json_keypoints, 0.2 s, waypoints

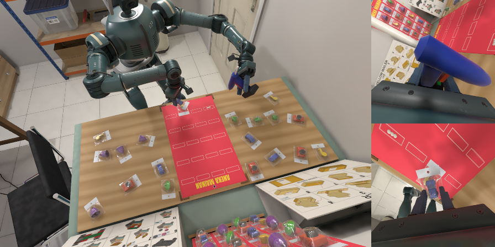R 471 -100 913, -1 1 -100, 35 -94 -1, 31. L 694 112 987, 54 -75 -38, -48 9 -87, 44. Base. Camera 942 -451 1661, -40 33 -86, 70 71 -5
{"right": {"points": [472.1, -101.1, 1033.5, 462.3, -76.1, 913.8, 480.2, -124.2, 913.2]}, "left": {"points": [629.0, 202.4, 1032.1, 678.5, 114.8, 959.4, 709.3, 109.3, 1014.7]}, "base": [0.0, 0.0, 0.000]}

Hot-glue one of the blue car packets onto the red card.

{"right": {"points": [513.7, -1.2, 1034.2, 519.4, 24.0, 914.4, 506.5, -24.0, 914.0]}, "left": {"points": [628.9, 201.9, 1033.7, 678.8, 114.6, 961.4, 708.0, 108.6, 1014.4]}, "base": [0.0, -0.5, 0.001]}
